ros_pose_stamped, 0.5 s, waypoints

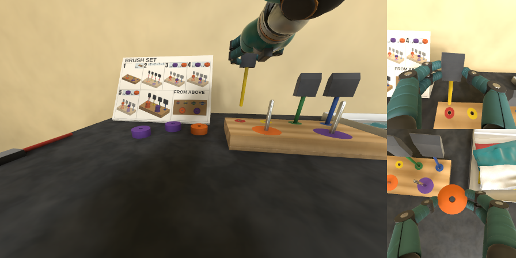R 424 -444 179, 47 0 -88, 0 -100 0, 48, tips 0 -32 145, 12 33 147, -12 32 146. L 586 -149 222, 98 -13 -15, -13 -99 -2, 35, tips 0 27 145, 12 -24 146, -12 -25 146. Base. Head 0 20. Camera 193 0 158, 94 0 -34, 0 -100 0
right_pose: {position: {x: 0.4238, y: -0.4441, z: 0.1788}, orientation: {x: -0.971, y: 0.000, z: -0.240, w: 0.001}}
right_gripper: {position: 0.0477}
right_thumb: {thumb_x: 0.0000, thumb_y: -0.0323, thumb_z: 0.1453}
right_index: {index_x: 0.0115, index_y: 0.0327, index_z: 0.1468}
right_middle: {middle_x: -0.0115, middle_y: 0.0323, middle_z: 0.1463}
left_pose: {position: {x: 0.5860, y: -0.1494, z: 0.2219}, orientation: {x: 0.755, y: -0.056, z: 0.652, w: 0.036}}
left_gripper: {position: 0.0347}
left_thumb: {thumb_x: 0.0000, thumb_y: 0.0273, thumb_z: 0.1447}
left_index: {index_x: 0.0115, index_y: -0.0244, index_z: 0.1463}
left_middle: {middle_x: -0.0115, middle_y: -0.0247, middle_z: 0.1461}
base: {forward: 0.0000, left: 0.0000, turn_left: 0.000}
head: {pan: 0.001, tilt: 0.350}

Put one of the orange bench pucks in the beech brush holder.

right_pose: {position: {x: 0.4153, y: -0.4859, z: 0.1751}, orientation: {x: -0.970, y: 0.043, z: -0.241, w: -0.012}}
right_gripper: {position: 0.0333}
right_thumb: {thumb_x: 0.0000, thumb_y: -0.0154, thumb_z: 0.1413}
right_index: {index_x: 0.0115, index_y: 0.0179, index_z: 0.1438}
right_middle: {middle_x: -0.0115, middle_y: 0.0184, middle_z: 0.1434}
left_pose: {position: {x: 0.5718, y: -0.2349, z: 0.2056}, orientation: {x: 0.753, y: -0.058, z: 0.654, w: 0.038}}
left_gripper: {position: 0.0198}
left_thumb: {thumb_x: 0.0000, thumb_y: 0.0120, thumb_z: 0.1400}
left_index: {index_x: 0.0115, index_y: -0.0126, index_z: 0.1433}
left_middle: {middle_x: -0.0115, middle_y: -0.0129, middle_z: 0.1431}
base: {forward: 0.0000, left: -0.0002, turn_left: 0.000}
